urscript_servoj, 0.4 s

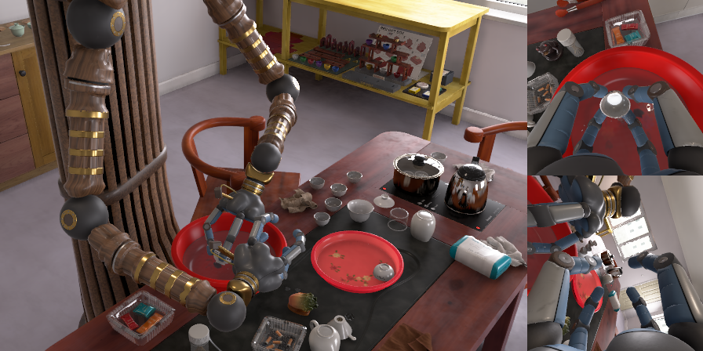R joints 89 24 -85 82 113 -97 -28, 530 -211 222, 0 100 0, 92 0 38, 72, tips 0 -46 179, 45 0 179, 0 46 179, -46 0 179. L joints 43 36 -114 109 52 -55 90, 369 -198 102, -14 -65 -75, -92 -20 34, 47, tips 0 33 179, 32 0 178, 1 -34 179, -33 -1 179. Torso joints 479. Base. Camera 955 -1294 1108, -34 78 -52, 91 41 2
servoj([1.5574, 0.4211, -1.4872, 1.4332, 1.9809, -1.6851, -0.4868]) # right
rq_move(161) # right
set_thumb([0.000, -0.046, 0.179]) # right
set_index([0.045, 0.000, 0.179]) # right
set_middle([0.000, 0.046, 0.179]) # right
set_ring([-0.046, 0.000, 0.179]) # right
servoj([0.7531, 0.6289, -1.9868, 1.9008, 0.9136, -0.9613, 1.5626]) # left
rq_move(194) # left
set_thumb([0.000, 0.033, 0.179]) # left
set_index([0.032, 0.000, 0.178]) # left
set_middle([0.001, -0.034, 0.179]) # left
set_ring([-0.033, -0.001, 0.179]) # left
set_torso([0.479])
set_base([0.000, 0.000, 0.0000])

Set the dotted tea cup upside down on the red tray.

servoj([1.5562, 0.4217, -1.4864, 1.4318, 1.9816, -1.6855, -0.4874]) # right
rq_move(162) # right
set_thumb([0.000, -0.045, 0.179]) # right
servoj([0.9506, 0.6527, -2.1078, 1.9122, 1.1976, -0.6916, 1.2690]) # left
rq_move(213) # left
set_thumb([0.000, 0.026, 0.177]) # left
set_index([0.025, -0.001, 0.176]) # left
set_middle([0.000, -0.024, 0.176]) # left
set_ring([-0.025, 0.000, 0.175]) # left
